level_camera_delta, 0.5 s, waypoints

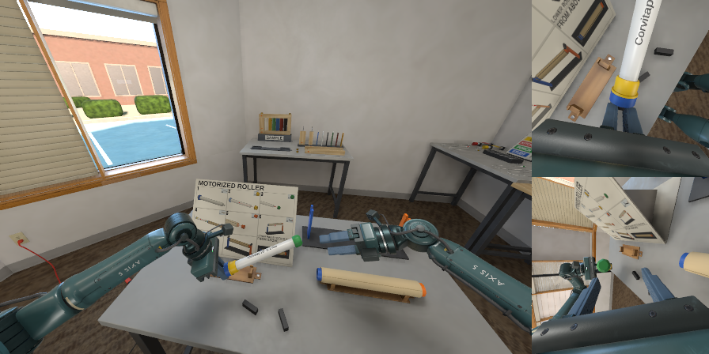R 177 399 357, -87 43 24, 49 84 24, 72. L -123 490 338, 37 92 11, 17 5 -98, 10. Base. Camera 607, 0 45 89, 100 0 0

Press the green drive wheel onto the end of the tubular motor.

R509531505525471478500 L500499500500500499490 B500500500
